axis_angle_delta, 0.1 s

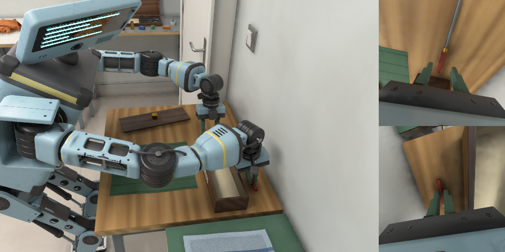R 722 -247 27, 20 0 -98, -98 -6 -20, 11. L 625 20 40, -1 -17 -99, 100 5 -1, 44. Base. Camera 367 -944 787, 14 80 -59, 99 -15 3

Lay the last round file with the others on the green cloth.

right position: 0.0 0.0 0.0; gripper: 3.0
left position: 0.0 0.0 0.0
